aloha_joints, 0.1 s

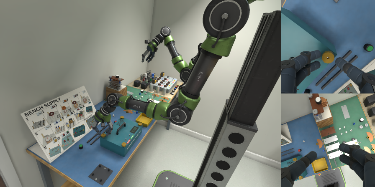R joints 17 12 128 48 -110 110, 534 -266 1243, 37 -4 -93, -26 -96 -6, 42, tips 0 -30 145, 12 29 147, -12 29 146. L joints -1 3 83 -26 -55 -137, 539 253 912, -1 -1 -100, 83 55 -1, 27, tips 0 23 146, 12 -22 147, -12 -22 146. Torso joints 828. Base. Camera 85 817 1556, 35 -82 -46, -90 -43 9
[-0.014, 0.060, 1.444, -0.453, -0.953, -2.383, 0.22, 0.000, 0.023, 0.146, 0.012, -0.022, 0.147, -0.012, -0.022, 0.146, 0.291, 0.208, 2.227, 0.831, -1.917, 1.919, 0.33, 0.000, -0.030, 0.145, 0.012, 0.029, 0.147, -0.012, 0.029, 0.146, 0.828, 0.000, 0.000, 0.000]

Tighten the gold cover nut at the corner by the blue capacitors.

[-0.074, 0.154, 1.329, -0.689, -1.309, -1.747, 0.21, 0.000, 0.022, 0.146, 0.012, -0.022, 0.147, -0.012, -0.021, 0.146, 0.290, 0.209, 2.226, 0.831, -1.917, 1.919, 0.33, 0.000, -0.030, 0.145, 0.012, 0.029, 0.147, -0.012, 0.029, 0.146, 0.828, 0.000, 0.000, 0.000]
